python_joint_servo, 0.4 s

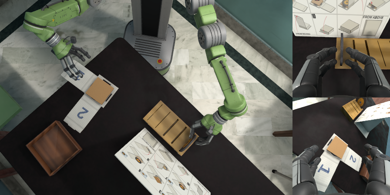R joints 27 -15 87 48 101 -138 31, 539 -230 1023, 36 61 -70, 86 8 50, 117, tips 19 -67 146, 18 66 147, -18 66 146, -18 -66 146. L joints 26 40 37 19 65 -87 52, 758 354 946, 58 -40 -71, -56 -83 0, 21, tips 19 19 147, 18 -19 147, -18 -19 146, -18 19 147. Torso joints 681. Base. Camera 810 119 1951, -19 -3 -98, -18 98 1
right.servo_j([0.473, -0.266, 1.510, 0.834, 1.760, -2.410, 0.536])
right.gripper.move(0.117)
right.move_thumb(0.019, -0.067, 0.146)
right.move_index(0.018, 0.066, 0.147)
right.move_middle(-0.018, 0.066, 0.146)
right.move_ring(-0.018, -0.066, 0.146)
left.servo_j([0.451, 0.699, 0.639, 0.326, 1.136, -1.520, 0.900])
left.gripper.move(0.021)
left.move_thumb(0.019, 0.019, 0.147)
left.move_index(0.018, -0.019, 0.147)
left.move_middle(-0.018, -0.019, 0.146)
left.move_ring(-0.018, 0.019, 0.147)
torso.move(0.681)
base.move(0.000, 0.000, 0.000)

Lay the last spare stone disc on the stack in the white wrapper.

right.servo_j([0.474, -0.267, 1.511, 0.834, 1.761, -2.411, 0.537])
right.gripper.move(0.118)
right.move_index(0.018, 0.067, 0.147)
right.move_ring(-0.018, -0.067, 0.147)
left.servo_j([0.437, 0.736, 0.582, 0.316, 1.120, -1.475, 0.874])
left.move_index(0.018, -0.018, 0.147)
left.move_middle(-0.018, -0.019, 0.147)
